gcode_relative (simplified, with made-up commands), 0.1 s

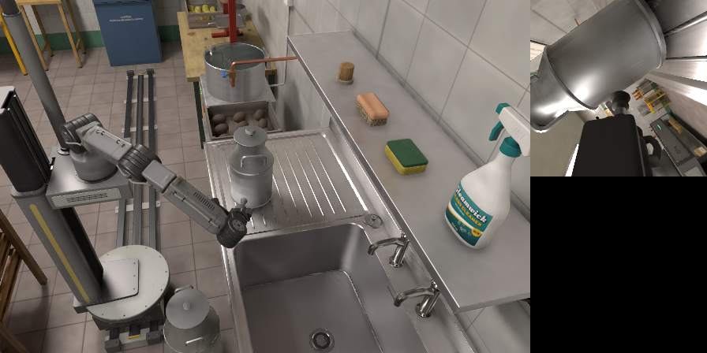R 577 -286 1006, 35 89 -29, -34 -16 -93, 40. Camera 429 -1205 1992, 17 71 -68, 98 -22 2

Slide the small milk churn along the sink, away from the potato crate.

G91 G1 X-2.7 Y-8.2 Z8.5 A-2.6 B0.8 C0.0 S40.0
